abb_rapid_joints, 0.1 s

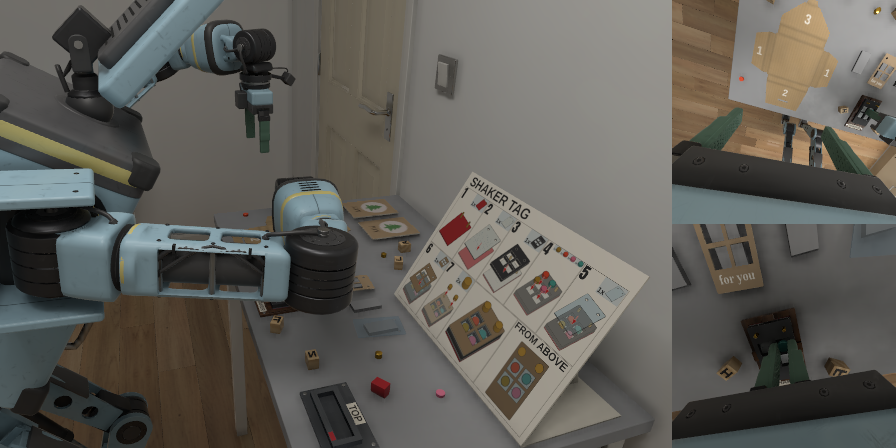R joints 116 25 -94 107 84 -86 86, 458 -68 31, 1 -1 -100, -6 -100 1, 12. L joints 152 49 -99 106 -66 98 -122, 467 243 256, 0 0 -100, 0 -100 0, 110. Torso joints 357. Base. Camera 157 -934 622, 36 83 -43, 92 -39 4
T_ROB_R: MoveAbsJ [116.3,25.1,-93.6,107.2,84.1,-86.4,86.1], vmax, fine, tool0;
T_ROB_R: g_MoveTo 12.3;
T_ROB_L: MoveAbsJ [151.7,48.9,-99.3,106.4,-66.4,98.0,-122.4], vmax, fine, tool0;
T_ROB_L: g_MoveTo 110.0;
Set_torso [357.4];
Set_base [0.0,0.0,0.0];

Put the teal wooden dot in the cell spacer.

T_ROB_R: g_MoveTo 28.3;
